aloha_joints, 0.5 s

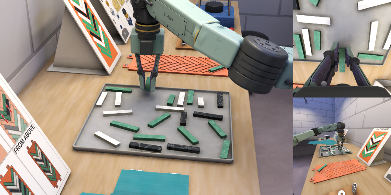R joints -51 106 78 97 73 100 37, 726 4 50, -1 0 -100, 100 7 -1, 14. Torso joints 543. Base. Camera 564 1111 586, 13 -88 -46, -99 -15 1
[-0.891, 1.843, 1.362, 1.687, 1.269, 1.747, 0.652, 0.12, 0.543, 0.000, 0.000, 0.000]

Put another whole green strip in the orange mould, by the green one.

[-0.722, 1.873, 1.321, 1.812, 1.213, 1.782, 1.175, 0.00, 0.543, 0.000, 0.000, 0.000]
